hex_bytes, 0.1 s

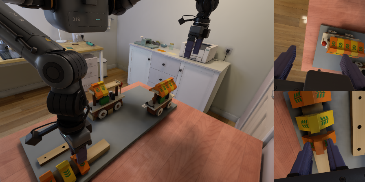R -147 410 270, 0 100 0, -73 0 68, 32. L 286 155 673, 0 100 0, -67 0 -74, 94. Base. Camera 486, 5 51 86, 100 -9 0

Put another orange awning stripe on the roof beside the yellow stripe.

800800800800800800FFF800800800800800800000800800800
